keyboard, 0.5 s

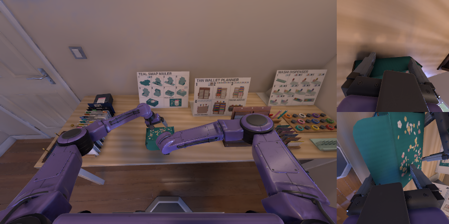R -13 636 322, -3 89 45, -5 -46 89, 94. L -62 671 458, 41 91 2, 91 -41 5, 94. Base. Head 0 48. Camera 714, 0 74 67, 100 0 0

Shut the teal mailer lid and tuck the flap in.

R> a2 r20 w26 k2
